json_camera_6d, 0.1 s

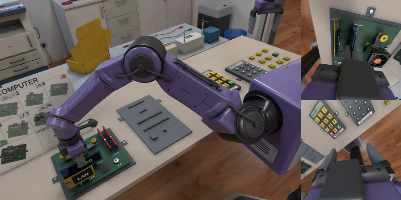R 484 -306 964, 8 78 62, 99 -12 2, 94. L -249 224 808, 8 78 62, -55 -48 68, 8. Base. Camera 718, -8 -78 -62
{"right": {"position": [0.484, -0.306, 0.964], "rotation": [-0.085, -0.618, 0.782, 0.993, -0.117, 0.016], "gripper": 0.094}, "left": {"position": [-0.249, 0.224, 0.808], "rotation": [-0.830, 0.399, -0.391, -0.552, -0.483, 0.679], "gripper": 0.008}, "base": [0.000, 0.000, 0.000]}

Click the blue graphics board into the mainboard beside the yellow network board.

{"right": {"position": [0.484, -0.306, 0.964], "rotation": [-0.085, -0.618, 0.782, 0.993, -0.116, 0.016], "gripper": 0.094}, "left": {"position": [-0.249, 0.225, 0.810], "rotation": [-0.830, 0.399, -0.390, -0.552, -0.486, 0.678], "gripper": 0.000}, "base": [0.000, 0.000, 0.000]}
